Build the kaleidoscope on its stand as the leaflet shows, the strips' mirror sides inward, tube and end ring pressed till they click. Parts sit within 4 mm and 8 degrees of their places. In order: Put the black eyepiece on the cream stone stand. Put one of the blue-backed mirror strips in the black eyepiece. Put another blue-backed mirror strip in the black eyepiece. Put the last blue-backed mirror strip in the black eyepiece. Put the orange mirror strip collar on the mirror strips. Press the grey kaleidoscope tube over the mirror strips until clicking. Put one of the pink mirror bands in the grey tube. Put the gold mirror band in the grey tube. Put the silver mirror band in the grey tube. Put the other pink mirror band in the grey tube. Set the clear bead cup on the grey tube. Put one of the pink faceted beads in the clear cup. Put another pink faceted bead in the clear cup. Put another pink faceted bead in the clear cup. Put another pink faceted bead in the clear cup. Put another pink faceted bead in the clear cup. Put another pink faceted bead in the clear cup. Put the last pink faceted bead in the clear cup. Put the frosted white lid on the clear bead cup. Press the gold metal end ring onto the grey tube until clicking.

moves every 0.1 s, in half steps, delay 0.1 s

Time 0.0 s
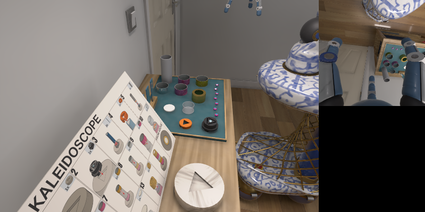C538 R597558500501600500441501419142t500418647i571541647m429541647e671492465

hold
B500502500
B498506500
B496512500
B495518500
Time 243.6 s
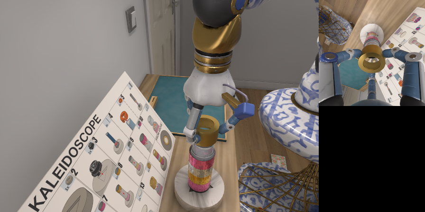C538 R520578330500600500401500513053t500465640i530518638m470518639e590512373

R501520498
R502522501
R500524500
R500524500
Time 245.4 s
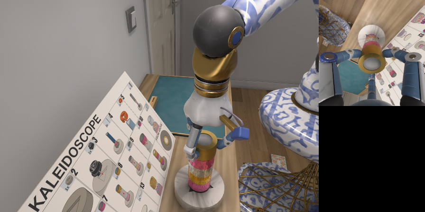C538 R521589329499600500401499513053t500466639i530518638m471517638e588513372

hold
R500512500
R500502500
R500496500
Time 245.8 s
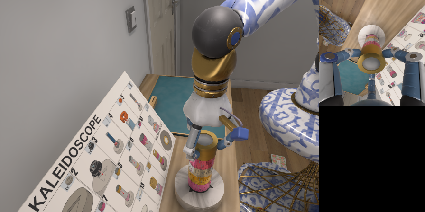C538 R520589329500600500401500513053t500464640i530517637m471516637e588513372

R500490500
R500488500
R500486500t500514495
hold
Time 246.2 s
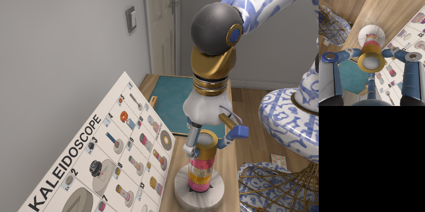C538 R520588329500600500401500513053t500464641i530517637m471516638e588513372

hold
hold
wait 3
R500502500
R500506500
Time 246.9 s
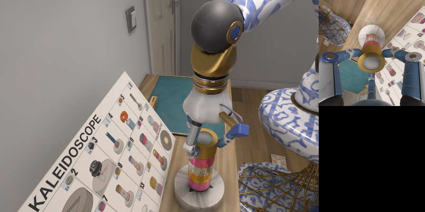C538 R520587329500600500401500513053t500464641i530517637m471517638e589513372

R500506500
R501504503
hold
hold
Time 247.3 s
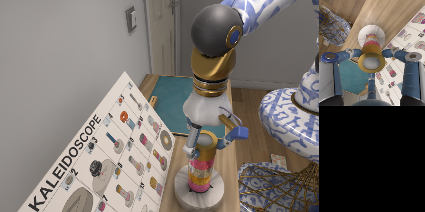C538 R520589329500600500401500513053t500464641i530517637m471517638e588513372

R500500500
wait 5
Rt500507498i491495497m509495497
Rt500499500i499500500m501500500
Rt500499501i501500501m499500501
Ri501501503m499501503
R500500500t500499503i501501504m499501504
Rt500499503i501501504m498501504
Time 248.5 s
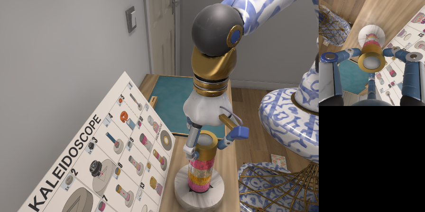C538 R520589329500600500401500513058t500462642i533519640m469518640e589513372

Rt500493505i507504507m493504505
Rt500492503i510506506m492505504
Rt500492502i506504503m493504503
Rt500496500
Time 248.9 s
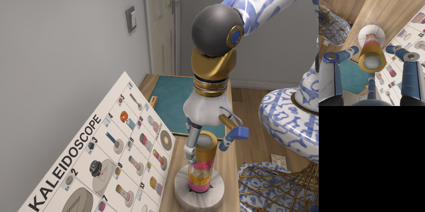C538 R520589329500600500401500513075t500455647i541523647m462522646e589513372

hold
Rm499501500
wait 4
R500490500
R500472500
R503450503
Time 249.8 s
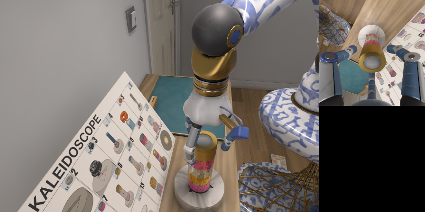C538 R520588329500600500401500513079t500452647i541524647m459524647e589513372

R505430504
R521428514
R546440527
R567460538
